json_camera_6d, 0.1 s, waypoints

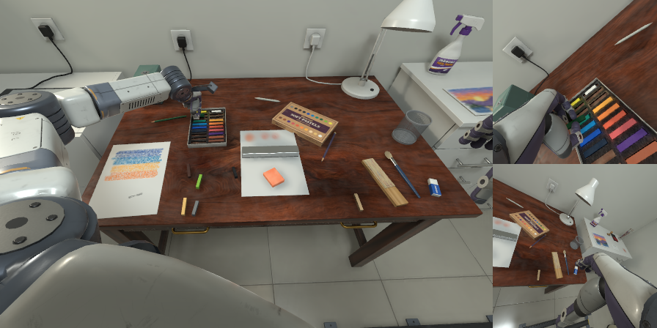R 337 0 313, 0 63 78, 47 -69 55, 96, tips 15 -12 123, 21 106 124, 4 106 125, -13 107 122, -28 104 102. L -184 -188 823, 1 63 78, -1 78 -63, 0, tips 18 -35 106, 19 -55 108, 7 -43 67, -10 -41 60, -21 -41 54. Base. Camera 1324, 0 -63 -78
{"right": {"position": [0.337, 0.000, 0.313], "rotation": [-0.880, -0.369, 0.298, 0.474, -0.686, 0.552], "gripper": 0.096, "thumb": [0.015, -0.012, 0.123], "index": [0.021, 0.106, 0.124], "middle": [0.004, 0.106, 0.125], "ring": [-0.013, 0.107, 0.122], "little": [-0.028, 0.104, 0.102]}, "left": {"position": [-0.184, -0.188, 0.823], "rotation": [1.000, -0.003, -0.013, -0.006, 0.776, -0.630], "gripper": 0.000, "thumb": [0.018, -0.035, 0.106], "index": [0.019, -0.055, 0.108], "middle": [0.007, -0.043, 0.067], "ring": [-0.010, -0.041, 0.060], "little": [-0.021, -0.041, 0.054]}, "base": [0.000, 0.000, 0.000]}

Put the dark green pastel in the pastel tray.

{"right": {"position": [0.337, 0.000, 0.313], "rotation": [-0.880, -0.370, 0.297, 0.474, -0.686, 0.552], "gripper": 0.096, "thumb": [0.015, -0.012, 0.123], "index": [0.021, 0.106, 0.124], "middle": [0.004, 0.106, 0.125], "ring": [-0.013, 0.107, 0.122], "little": [-0.028, 0.104, 0.102]}, "left": {"position": [-0.189, -0.195, 0.862], "rotation": [0.993, -0.094, 0.072, 0.118, 0.776, -0.620], "gripper": 0.000, "thumb": [0.018, -0.038, 0.105], "index": [0.019, -0.053, 0.107], "middle": [0.006, -0.043, 0.067], "ring": [-0.010, -0.041, 0.060], "little": [-0.021, -0.041, 0.054]}, "base": [0.000, 0.000, -0.001]}
